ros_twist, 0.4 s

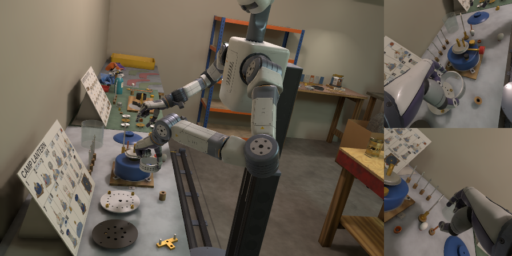R 444 -214 992, 41 11 -91, 87 23 42, 27, tips 15 18 124, 15 76 125, 6 44 74, -10 40 66, -22 39 60. L 419 190 982, -14 -15 -98, -71 70 0, 46, tips 15 -6 124, 15 -91 126, 6 -44 64, -10 -41 57, -21 -41 51. Base. Camera 513 1325 1538, -19 -92 -33, -98 14 15

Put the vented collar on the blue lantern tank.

right_twist: {linear: {x: 0.000, y: 0.000, z: 0.000}, angular: {x: 0.00, y: 0.00, z: 0.00}}
right_gripper: {position: 0.027}
right_thumb: {thumb_x: 0.000, thumb_y: 0.000, thumb_z: 0.000}
right_index: {index_x: 0.000, index_y: 0.000, index_z: 0.000}
right_middle: {middle_x: 0.000, middle_y: 0.000, middle_z: 0.000}
right_ring: {ring_x: 0.000, ring_y: 0.000, ring_z: 0.000}
right_little: {little_x: 0.000, little_y: 0.000, little_z: 0.000}
left_twist: {linear: {x: 0.074, y: -0.235, z: 0.095}, angular: {x: 0.01, y: 0.00, z: 0.11}}
left_gripper: {position: 0.031}
left_thumb: {thumb_x: 0.000, thumb_y: 0.000, thumb_z: 0.000}
left_index: {index_x: 0.000, index_y: 0.000, index_z: 0.000}
left_middle: {middle_x: 0.000, middle_y: -0.003, middle_z: -0.002}
left_ring: {ring_x: -0.001, ring_y: -0.006, ring_z: -0.004}
left_little: {little_x: -0.001, little_y: -0.003, little_z: 0.000}
cmd_vel: {linear: {x: 0.000, y: 0.000}, angular: {z: 0.000}}
